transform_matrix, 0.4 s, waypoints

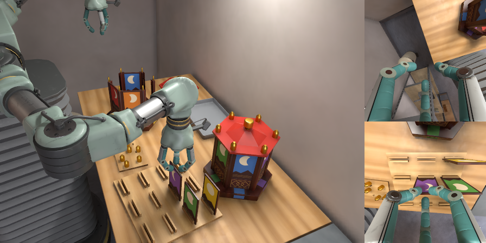R 381 -532 130, 0 0 -100, -56 -83 0, 17, tips 0 -17 146, 14 8 147, -14 9 147. L 451 220 283, 0 0 -100, 0 -100 0, 43, tips 0 30 147, 25 -15 147, -25 -15 147. Base. Camera 60 -1008 713, 46 66 -60, 83 -55 4
right matrix: 0.829 -0.559 -0.002 0.381 -0.559 -0.829 0.002 -0.532 -0.003 -0.001 -1.000 0.130; gripper: 0.017; thumb: 0.000 -0.017 0.146; index: 0.014 0.008 0.147; middle: -0.014 0.009 0.147
left matrix: 1.000 0.001 -0.002 0.451 0.001 -1.000 0.002 0.220 -0.002 -0.002 -1.000 0.283; gripper: 0.043; thumb: 0.000 0.030 0.147; index: 0.025 -0.015 0.147; middle: -0.025 -0.015 0.147
base: 0.000 0.000 0.000

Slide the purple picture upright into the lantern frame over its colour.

right matrix: 0.827 -0.562 0.005 0.381 -0.562 -0.827 0.007 -0.531 0.000 -0.008 -1.000 0.110; gripper: 0.002; thumb: 0.000 -0.008 0.147; index: 0.008 0.004 0.147; middle: -0.007 0.004 0.147
left matrix: 1.000 0.001 -0.002 0.450 0.001 -1.000 0.001 0.220 -0.002 -0.001 -1.000 0.283; gripper: 0.044; index: 0.026 -0.015 0.147; middle: -0.026 -0.015 0.147
